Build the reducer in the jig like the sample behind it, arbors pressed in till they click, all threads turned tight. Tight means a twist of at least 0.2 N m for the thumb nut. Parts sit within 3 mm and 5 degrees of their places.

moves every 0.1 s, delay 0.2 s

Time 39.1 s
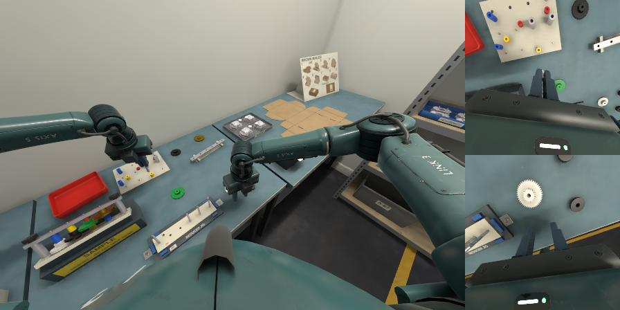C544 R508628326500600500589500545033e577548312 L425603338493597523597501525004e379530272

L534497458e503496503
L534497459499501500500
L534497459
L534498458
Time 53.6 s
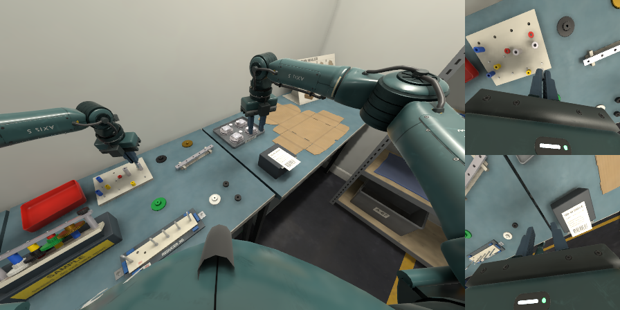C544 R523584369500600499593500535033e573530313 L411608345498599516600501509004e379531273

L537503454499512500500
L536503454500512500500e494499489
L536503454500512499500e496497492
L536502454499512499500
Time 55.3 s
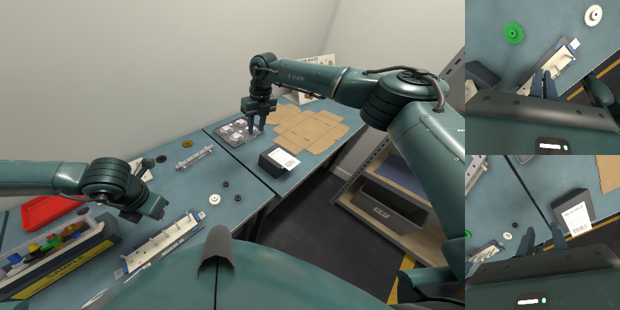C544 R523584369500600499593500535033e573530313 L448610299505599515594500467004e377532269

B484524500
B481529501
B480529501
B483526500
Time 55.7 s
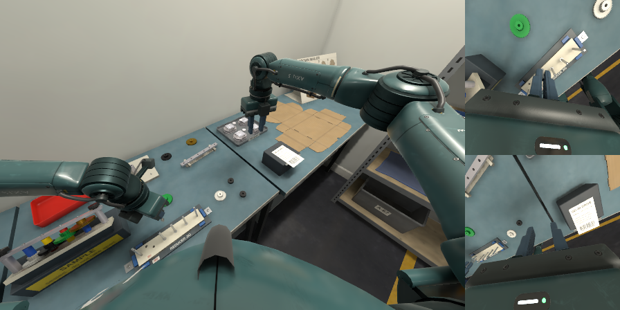C544 R523584369500600499593500535033e573530313 L448610299505599515594500467004e377532269

B487520500
B493511500
hold
L502500501500500500500
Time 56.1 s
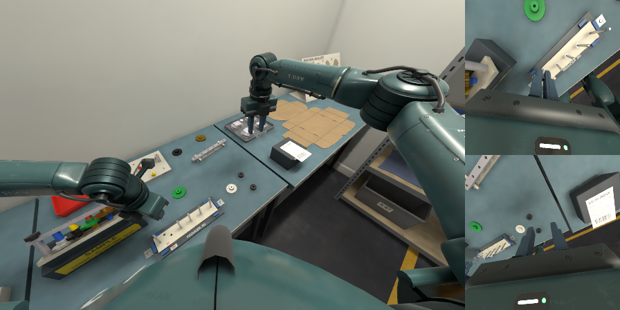C544 R523584369500600500593500535033e574530314 L448610299505599515594500467004e378532270

hold
hold
hold
hold
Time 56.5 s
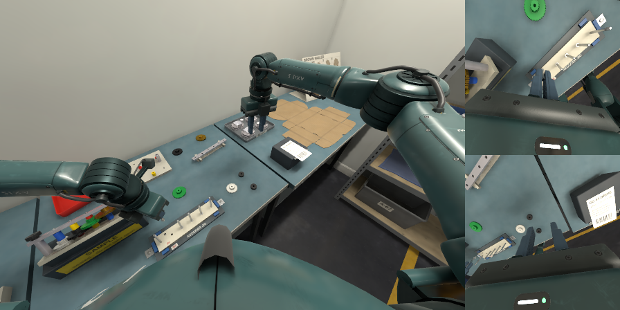C544 R523584369500600500593500535033e573530313 L448610299505599515594500467004e377532269

L501500500500499500500
L503501497500495500500
L505503493500490500500
L507506491500485500500
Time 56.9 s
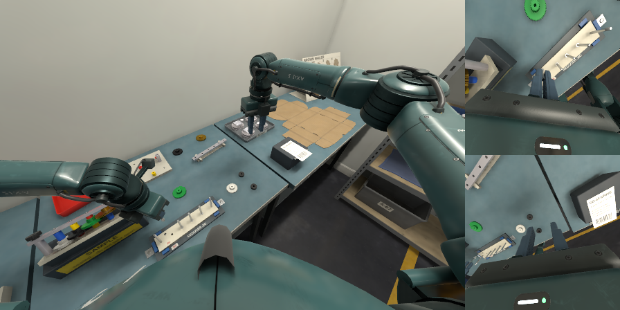C544 R523584369500600499593500535033e573530313 L448610299505599515595500470004e377532270

L509507490500482500500
L508508491500481500500
L506509493500480500500
L503510495500480500500
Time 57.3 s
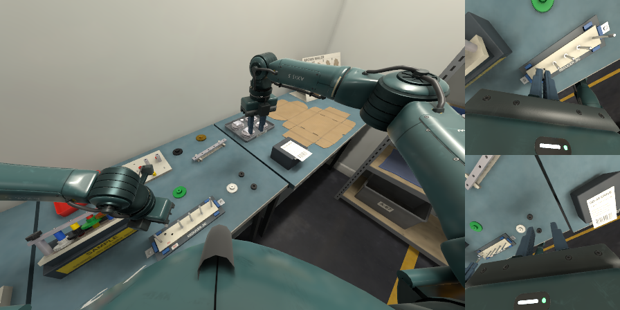C544 R523584369500600499593500535033e573530313 L452612295501599515600500493004e381535275

L502511497501482499500
L501512498501488500500
L500511499500493500500
L500507500
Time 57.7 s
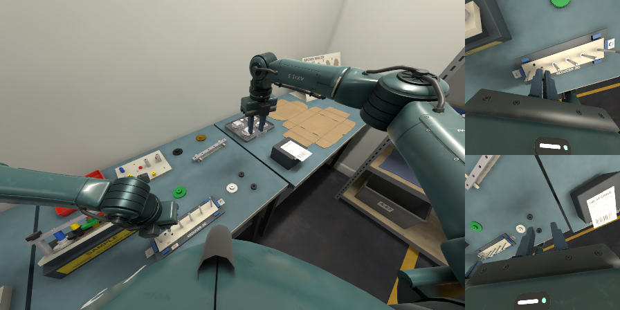C544 R523584369500600499593500535033e573530313 L453617293497599516598500518004e383539278

hold
hold
hold
L500503500
L501505499500499500500
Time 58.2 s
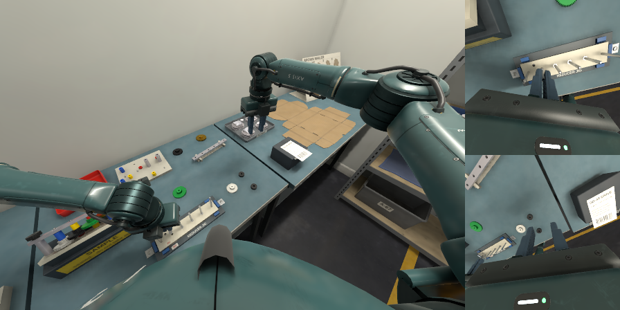C544 R523584369500600499593500535033e573530313 L453619293497599515598500520004e384540279

L501505499500493500500
L500504500500487500500
L500503500500484500500e504502505
L499503500500484500500
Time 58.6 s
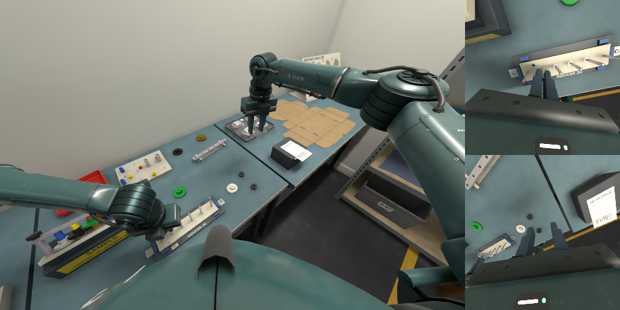C544 R523584369500600499593500535033e573530313 L453621293496599515596500530004e384542280

L500503500500484500500
L500504500500485500500
L500505500500490500500
L500507500
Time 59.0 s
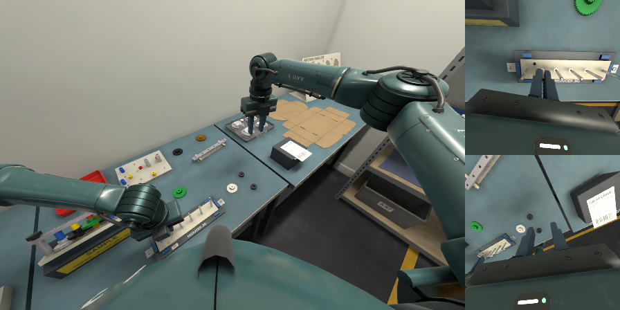C544 R523585369500600499593500535033e573530313 L453622293492599513586500550004e386544281

L500509500
L500511500
hold
hold
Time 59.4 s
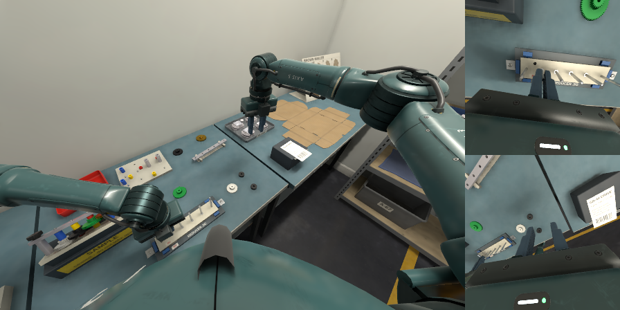C544 R523585369500600500593500535033e573530314 L453623293491599514584500554005e387545282

L500506500
L500502500
L500499500
L500496500
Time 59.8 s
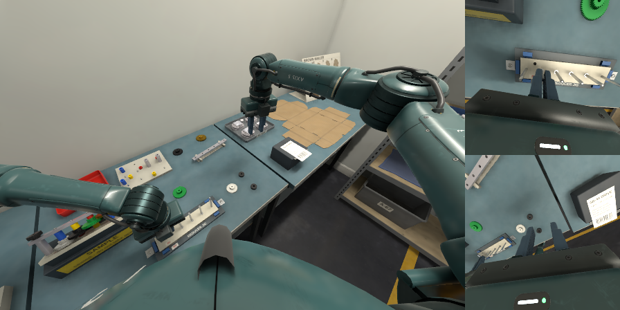C544 R523585369500600499593500535033e573530313 L453623293491599513584500554004e387545282

L500495500
hold
hold
hold
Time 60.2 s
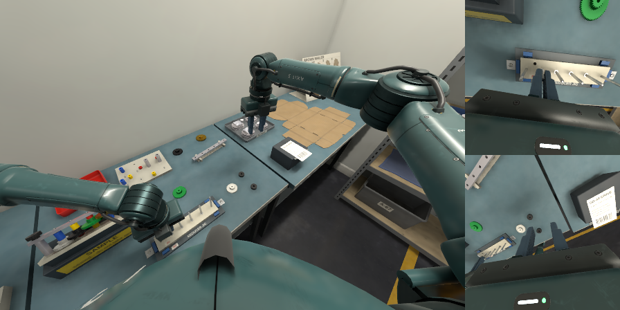C544 R523584369500600499594500535033e573530313 L453622293491599513584500554004e386544281

R497507489500499500500 L500502500
R493514477 L500504500501500499511
R489521465500498500500
R487525458500497500500
R486528454500497500500
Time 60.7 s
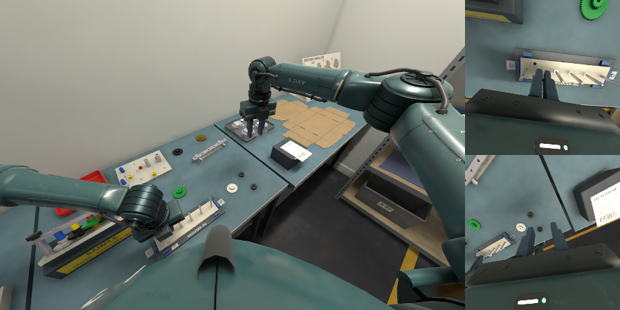C544 R521588363500600500593500536033e577531312 L453623293492599514584499554010e386545281

R487528453499497500500
R487528454
R486529455500498501500 L500499500
R487532457500497501500 L500490500500498500500
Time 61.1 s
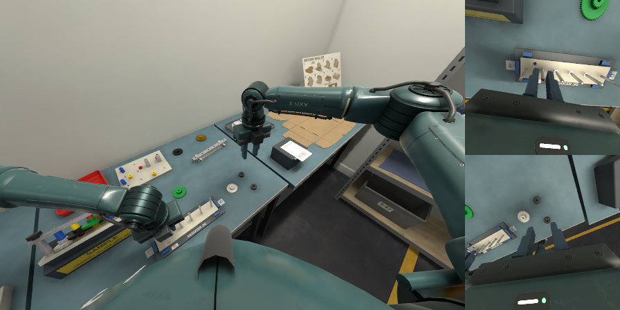C544 R515600344500600500591500541033e582536311 L453623293492599514584499554015e386545281

R488536461500497500500 L499480501499496500500
R492541475499498500500 L496478505499490500500
R496543489499498500500 L491483511499484499509
R499537497e495516500 L484487520499481499500
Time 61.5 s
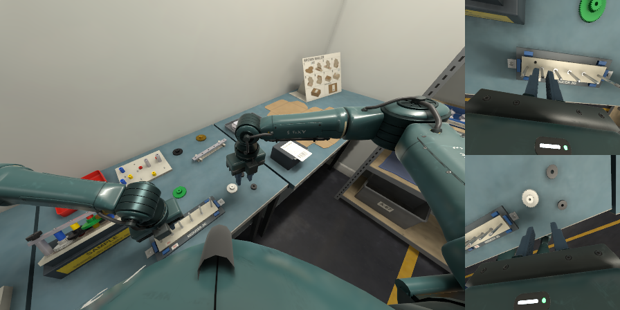C544 R510614327500600500590500544033e581543312 L452618293492599513582500557015e385541280

R500525499 L478490527498480499500
R500512500 L473492532499480499500
L472495535499480498500
R500500501 L472496534499480498500e494495492
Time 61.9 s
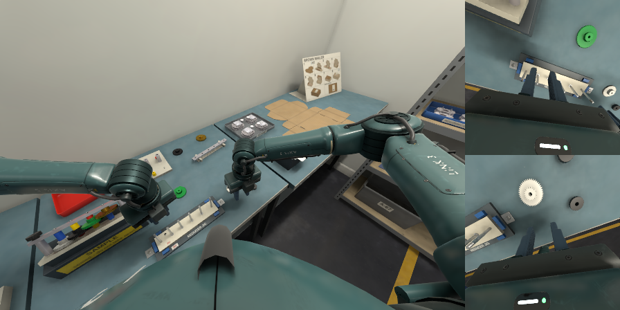C544 R510627325500600499589500545033e579549312 L445613302490599508564500577024e381539275

L474497532499481498500e497496496
L475497532500481499500e499498498
L476497531500480499500e500500500
L476497531500480498500e501498501
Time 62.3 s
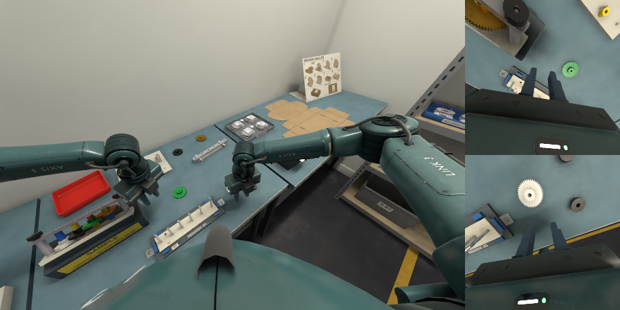C544 R510628326500600500589500545033e579549312 L434611316491600504539500592024e379538272

L476497531500481498500
L475497531500481498500
L475497531500480499500
L476497531500480499500
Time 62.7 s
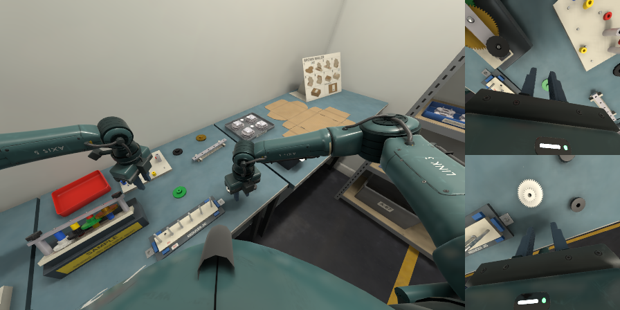C544 R510627326500600500589500545033e579548312 L423610329493600501512500599024e380537274

L477497532500481498500
L476497532501481498500
L475497532501480498500
L473498535501480499500
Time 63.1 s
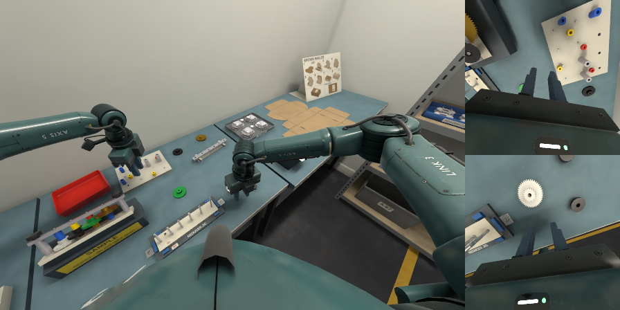C544 R510627326500600500589500545033e579548312 L413608342496600499483500599024e383538278

L472499537501481499500
L476503533501481498500
L480507525501481498500
L488514516501482499500
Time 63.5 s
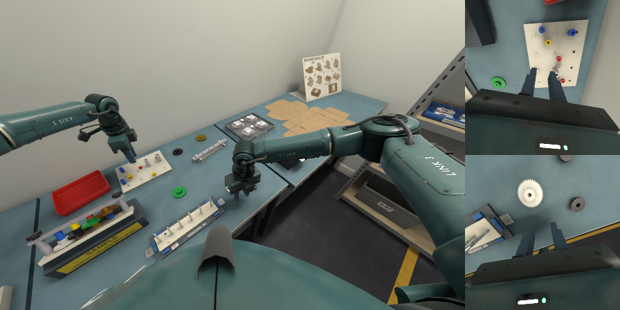C544 R510627326500600500589500545033e579548312 L402608357498600499456500590024e390540286

L494519509501486500500
L498522504501492500500
L499520501
L500513500
